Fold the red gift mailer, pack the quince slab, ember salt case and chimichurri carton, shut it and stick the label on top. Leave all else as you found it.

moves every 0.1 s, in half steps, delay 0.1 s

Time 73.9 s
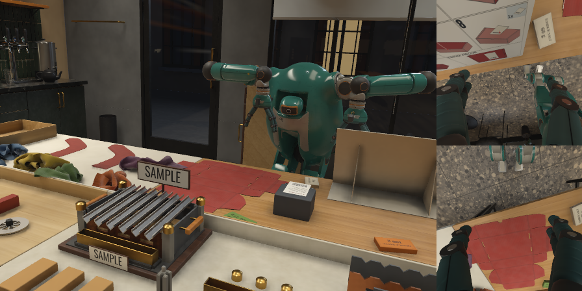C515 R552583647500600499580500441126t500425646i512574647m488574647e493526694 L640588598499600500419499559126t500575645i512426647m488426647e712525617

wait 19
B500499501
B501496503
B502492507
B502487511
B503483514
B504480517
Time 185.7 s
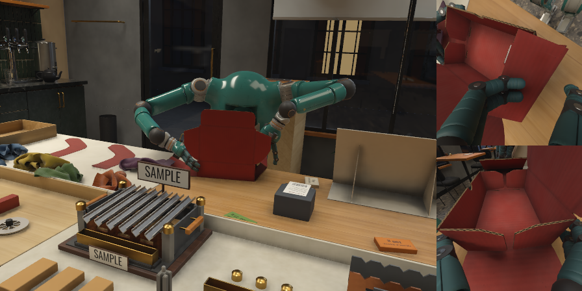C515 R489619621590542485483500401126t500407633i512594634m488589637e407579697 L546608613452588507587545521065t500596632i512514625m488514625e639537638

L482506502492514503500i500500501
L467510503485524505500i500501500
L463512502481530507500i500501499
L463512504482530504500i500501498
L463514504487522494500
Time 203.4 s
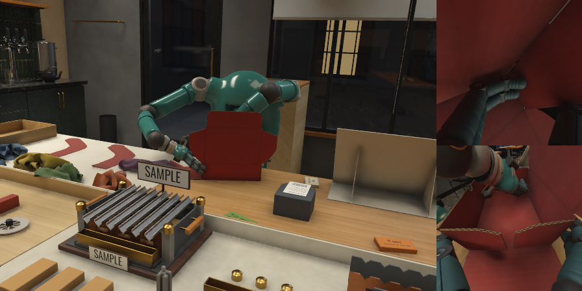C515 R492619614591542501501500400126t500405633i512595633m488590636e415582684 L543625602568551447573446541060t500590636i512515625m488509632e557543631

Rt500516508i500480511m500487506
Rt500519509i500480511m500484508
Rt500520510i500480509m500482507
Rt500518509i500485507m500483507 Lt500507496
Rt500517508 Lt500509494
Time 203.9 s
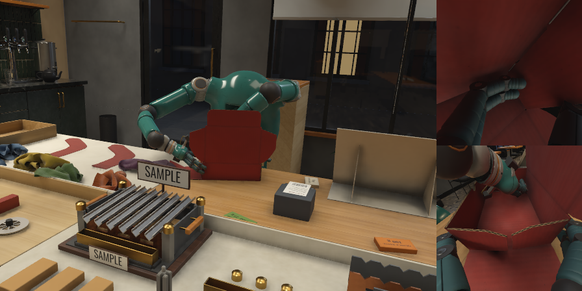C515 R491619614591542500501500400126t500413636i512587638m488586639e415582684 L543625602568551447573446541060t500590636i512515625m488509632e558543631

Lt500509494
Lt500501499
Ri500487506 Lt500494504
Lt500488508
Lt500484511
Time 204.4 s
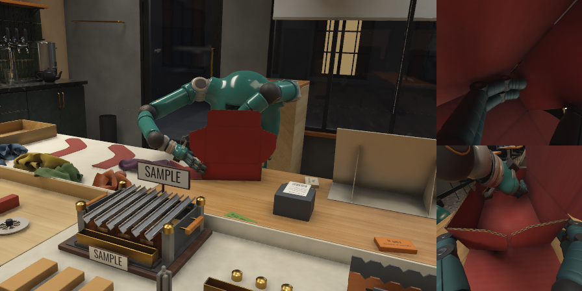C515 R491619614591542501501500400126t500413637i512587638m488585639e415582684 L543626602568551447573446541070t500599629i512515625m488509632e557544631

Lt500486509
Rt500517508m500482507 Lt500488508
Lt500489508
Rt500512506i500490505m500487506 Lt500491507
R503502501t500504502i500497502m500496502 L502520499t500492506
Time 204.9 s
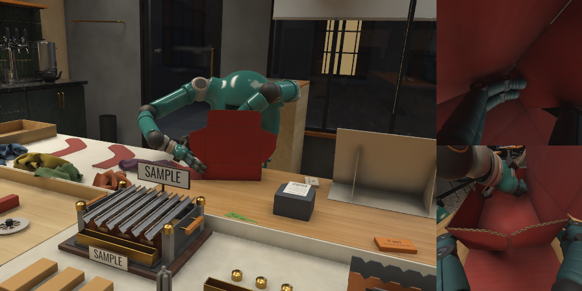C515 R491619614591542501501500400126t500413637i512587638m488585639e415582684 L543625602568551447573445541061t500591636i512515625m488509632e557543631

R502502499t500500499i500501500m500501500 L504522499t500494505
L504526499t500495504
Rm500499500 Lt500496503
Rt500501501i500497501 L504526499t500495503
Rt500502502 Lt500494503
Rt500496498i500498501m500499501
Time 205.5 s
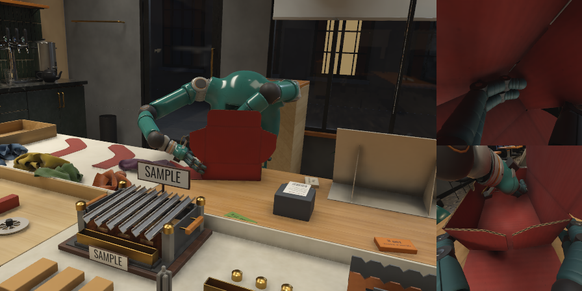C515 R492619614591542500501499400126t500410634i512590636m488588637e415582684 L543626602568551448573445541066t500596633i512516624m488509632e557544631

Rt500499500i500497502m500497502 Lt500491506
Rt500504503i500494504m500494504 Lt500487508
Rt500507504m500494503 Lt500488508
Rt500506503i500495503m500495502 L503522501
Rt500503502i500497502m500497502 L503524501t500491507
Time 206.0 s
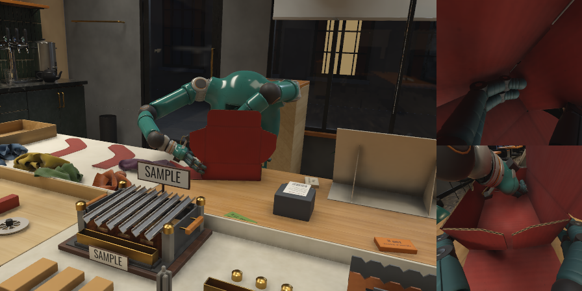C515 R491619614591542500501499400126t500408634i512588637m488587638e415582684 L543626602568551448573445541063t500593633i512515624m488509632e558544631

Rt500500501i500498501m500499501 L503526501
Rt500501501
Rt500501500i500499501
Rt500501500m500499501 Lt500500501
Rt500499500i500499501m500499500 L503526501493498505500t500498502
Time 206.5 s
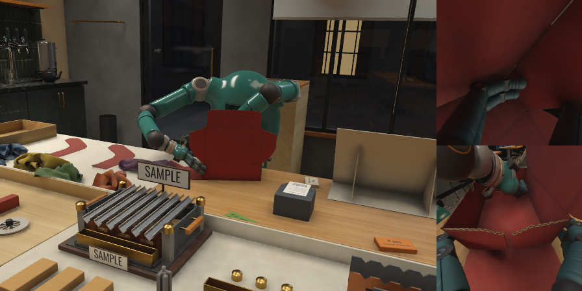C515 R492619614591542501501499400126t500408634i512589636m488587638e415582684 L543626602568551448573445540066t500595632i512515625m488509632e558544631

L504526499492494503500t500494505
Rm500499501 L508524499492488503500t500487509
Rm500500501 L508522499492486503500t500485511
Rt500501501 L510522499492484501500t500484510
Rt500501500 L510522499492484501500t500485510
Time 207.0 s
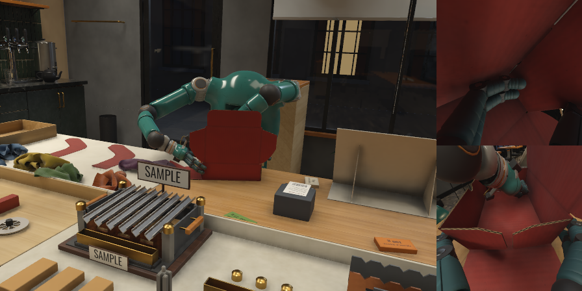C515 R492619614591542500501499400126t500405632i512591636m488589638e415582684 L544626602571551452570444545068t500597631i512515624m488509632e557546631

Rm500498500 L510524499492484501500
L510524499491488499500
hold
L508524499492494501500
Rt500505503i500496502m500498501
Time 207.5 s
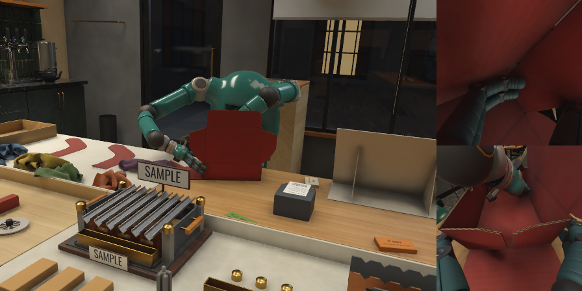C515 R492619614591542501501499400126t500405632i512591636m488588637e415582684 L544626602576550458565443550066t500594633i512514625m488508632e557548632

Rt500507505i500494503m500496503
Rt500508505 L504522499
Rt500508505i500493504m500495503 L497516499
Rt500505503i500494503m500496502 L495504498
Rt500503502i500495503m500497501 L493490498492496501500t500501500
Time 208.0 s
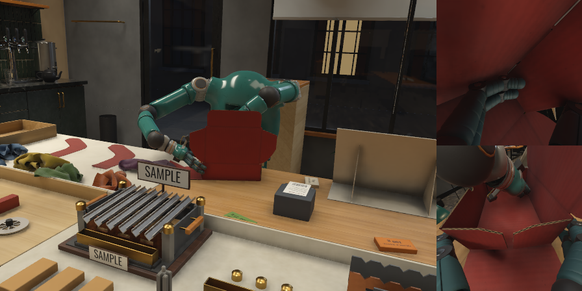C515 R491619614591542501501500400126t500408634i512591636m488588638e415582684 L544626602576550459565443551065t500594633i512514625m488508632e557548632

Ri500496502m500498501 L495488498
Ri500497502 Lt500506496
L502498499
hold
R498502501
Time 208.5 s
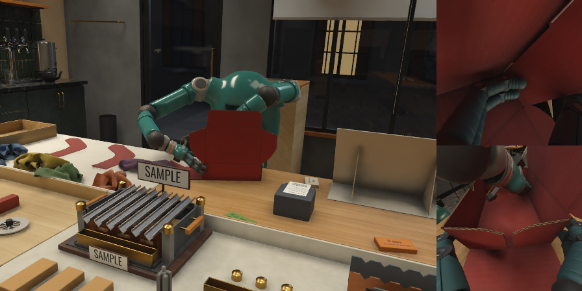C515 R492619614591542501501500400126t500408634i512590636m488588638e415582684 L543624601576549458564445553066t500595633i512515625m488509632e556547632

Rt500502502m500499501
Rt500501501i500497502 Li500498500m500507493
Lm500508492
Rt500501500i500498502 Li500497500
Rt500500499i500498501 Li500497501
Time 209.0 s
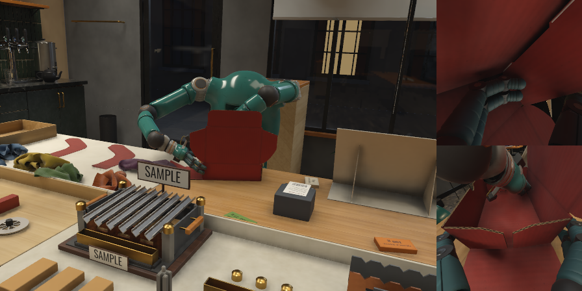C515 R492619614591542501501500400126t500407634i512591636m488588638e415582684 L543623601577549458564445554064t500596632i512514624m488515625e556547632

Rm500499500
Rt500499500 Li500499503
Rt500502502i500497502 Li500500503
Rt500506505i500496503m500497502 Li500502502
Rt500509505m500494503 Li500503502
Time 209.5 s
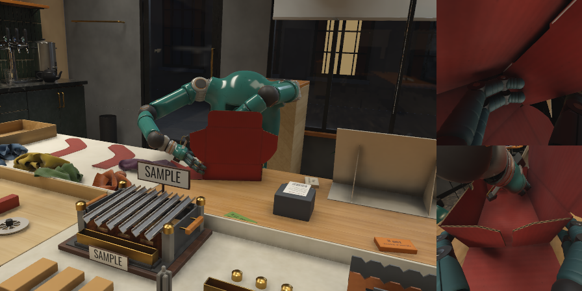C515 R492619614591542501501500400126t500405632i512591636m488588638e415582684 L543624601577549458564445554064t500596632i512513625m488516624e556547632

Rt500506503i500497502m500496502 Li500504500
Rt500503502i500498501m500498501 Li500504498
Rt500501501m500499501 Li500502497
Rt500499500 Li500499496
Li500495499
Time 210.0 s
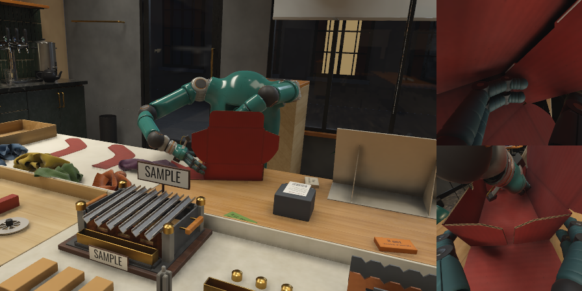C515 R492619614591542501501500400126t500408634i512591636m488586639e415582684 L543624601577549458564445554062t500596632i512518624m488516624e556547632

Li500493500
Rt500500499 Li500491504
Rm500501500 L502502499i500492506
Li500496506
Li500503502
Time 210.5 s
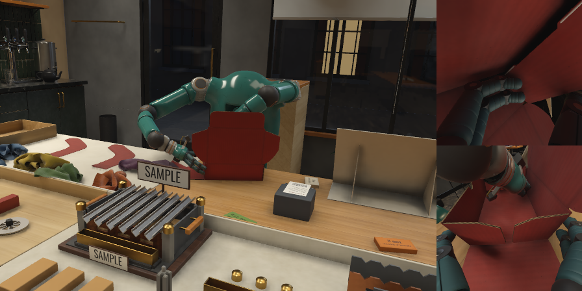C515 R491619614591542501501500400126t500406632i512591636m488586639e415582684 L543624601577549458564445554066t500596632i512509625m488516624e556547632

Rt500502502m500499500 Li500507500
Ri500502499m500504496 Li500507499
Li500508498
Rt500500501i500499500m500503498 L501502502501502502500i500508496
Rt500501500i500496502m500498501 L503502501500506506500i500506495
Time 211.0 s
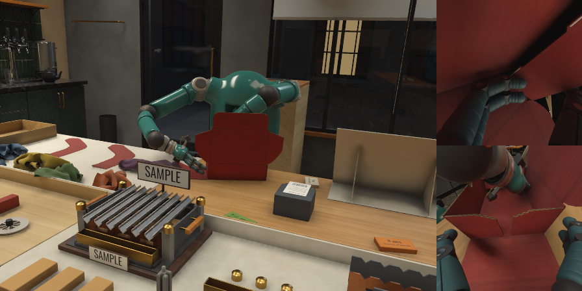C515 R491619614591542501501500400126t500408634i512591636m488590636e415582684 L543624601576549458564445554062t500596632i512517625m488517624e556547632

R499500498t500501501i500499500m500500501 L506500500501508510500i500501495
Rt500503502i500498501m500498501 L508500499501510510500i500493499
Rt500507504i500495503m500496502 L507500502501510510500t500499501i500491501
Rt500501501i500501500m500500499 L507500502501510510500i500490503
Rm500502499 L506500500501508508500i500488507
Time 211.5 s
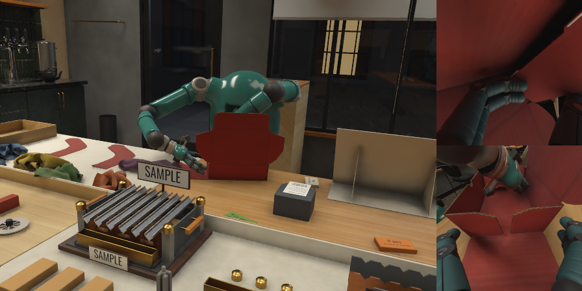C515 R491619614591542501501500400126t500412637i512586638m488587638e415582684 L545624602568556453573451547063t500596632i512515620m488517624e561543630

L503502501t500498502i500490510
Lt500497502i500497506
Ri500501499 Lt500496502i500507501
Lt500495502i500509500
R502500499
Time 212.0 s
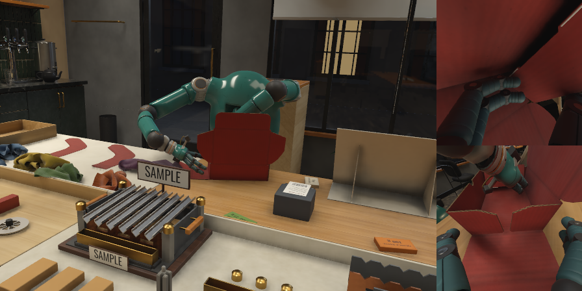C515 R491619614591542501501500400126t500410636i512589637m488590637e415582684 L545624602566558451575452545064t500595633i512510628m488517624e563541629

hold
R503498501
hold
hold
hold
R506500504t500492493i500508495m500508495
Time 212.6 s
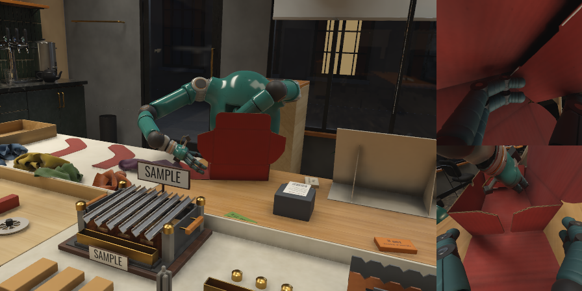C515 R492619614591542501501500400126t500410636i512590637m488590637e415582684 L545624602566558451575452545060t500593633i512515628m488517624e563541629

R511500507t500488490i500513492m500513492
hold
hold
hold
hold
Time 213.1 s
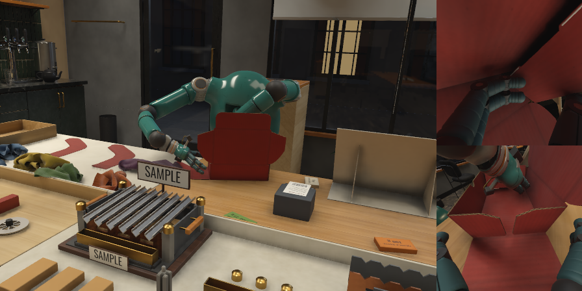C515 R493619615591542501501500400126t500398626i512602629m488602629e415582684 L545624602566558451575452545060t500593633i512515627m488517624e563541629

R502500499
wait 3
R516502503502500493500
R531504504502500487500
R537504504500500489500
R532500501
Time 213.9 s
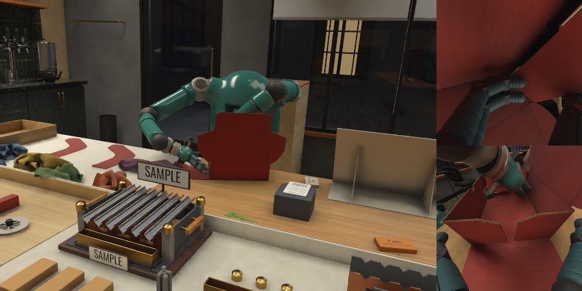C515 R498619615593536501501500400126t500398626i512602629m488602629e417585684 L545624602566558451575452545060t500593633i512515627m488517624e563541629

R520500502
hold
hold
Ri500499501
R502500499t500504504m500495503
Rt500512510m500487508
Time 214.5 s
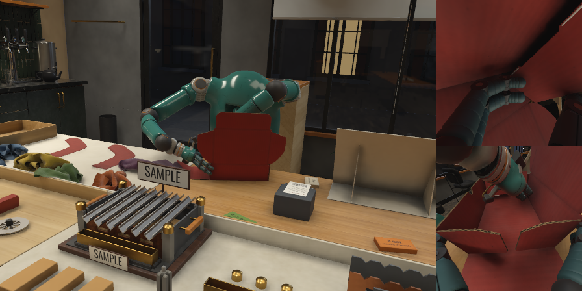C515 R501619615593536501501500400126t500398626i512604628m488602629e418586684 L545624602566558451575452545060t500593633i512515627m488517624e563541629

Rt500512510
Rt500507506m500488508
Rt500508505i500492507m500496503 Lt500503499i500498497
Rt500518509i500486510m500488507 Li500496498
Rt500527512i500480513m500481510 Li500494499
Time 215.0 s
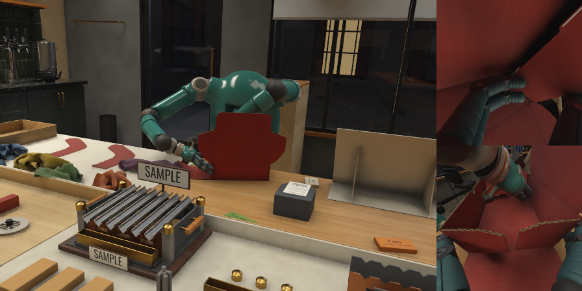C515 R501619615593536501501501400126t500407634i512601630m488594634e418586684 L545624602566558451575452545062t500595632i512515625m488517624e563541629

Rm500481510 Lt500501501i500495499
Rt500523509i500483508m500477509 Lt500498503i500499499
Rm500476509 Lt500495505i500502500
Rt500523509m500475509 Lt500490507i500503500
Rt500526510i500483507m500472510 L499504498499500503500i500503501
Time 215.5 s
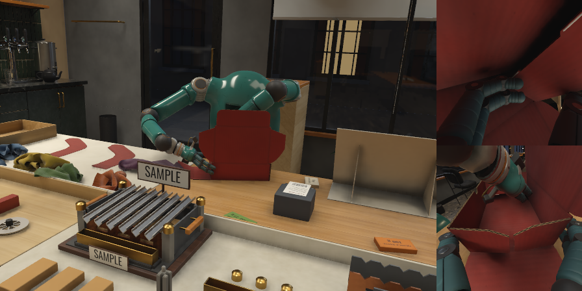C515 R501619615593536501501500400126t500416639i512590636m488588637e418586684 L545624602566557451575452545068t500599631i512512624m488517624e563541629

Lt500493505i500502500
Lt500494503i500502500
Lt500494504i500502500
Ri500485507m500471511 L499504498t500493504i500502500
Lt500491505
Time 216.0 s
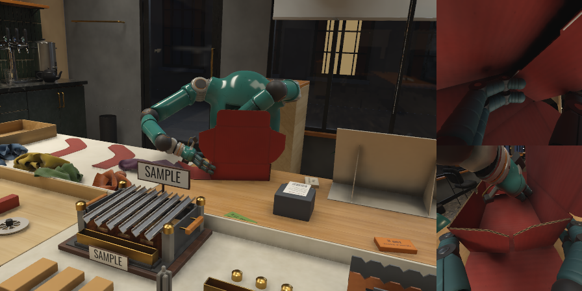C515 R501619615593536501501500400126t500416639i512589636m488588637e418586683 L545624602566558452575452545062t500595633i512515624m488517624e564541629

Lt500490506
Rt500526509i500486507m500470511 L506504500t500489507i500499501
L514504504e504494499
L520504503499498503500
Rt500525509m500468511 L522504503499498503500
L524506502t500509494i500500499
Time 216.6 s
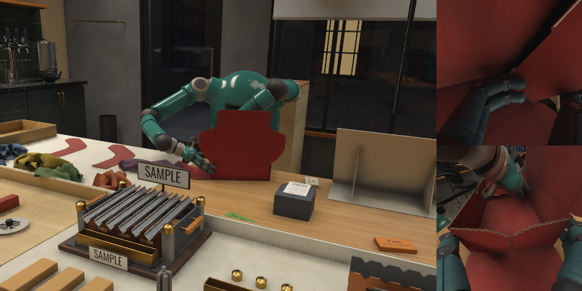C515 R501619615593536501501500400126t500416639i512590636m488588637e418586683 L548623603566558452575452546055t500588637i512514625m488517624e564539629

L522506503t500514490i500499499
L522506501t500518487
L517502500t500510492
Rt500524509m500467512 L515502499t500499501i500501501
L515502499t500493505i500502502
